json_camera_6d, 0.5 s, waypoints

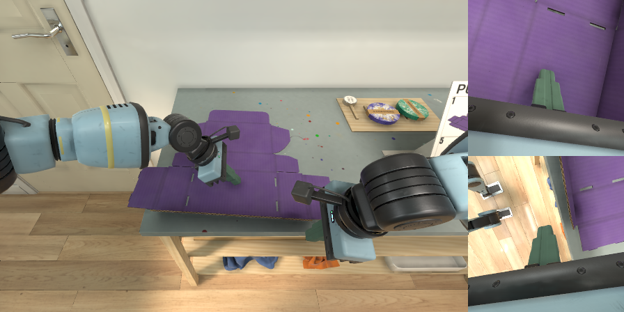R 149 148 432, -19 51 84, 8 -84 53, 0. L 4 63 614, 55 54 63, 0 76 -65, 0. Base. Head 0 50. Camera 527, 0 -65 -76
{"right": {"position": [0.149, 0.148, 0.432], "rotation": [-0.978, -0.171, -0.121, 0.082, -0.842, 0.533], "gripper": 0.000}, "left": {"position": [0.004, 0.063, 0.614], "rotation": [0.832, -0.360, -0.422, 0.001, 0.762, -0.648], "gripper": 0.000}, "base": [0.000, 0.000, 0.000], "head": [0.001, 0.870]}

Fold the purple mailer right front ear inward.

{"right": {"position": [0.151, 0.159, 0.474], "rotation": [-0.980, -0.151, -0.131, 0.072, -0.878, 0.474], "gripper": 0.000}, "left": {"position": [0.002, 0.071, 0.619], "rotation": [0.840, -0.355, -0.410, 0.000, 0.755, -0.655], "gripper": 0.000}, "base": [0.000, 0.000, 0.000], "head": [0.001, 0.870]}
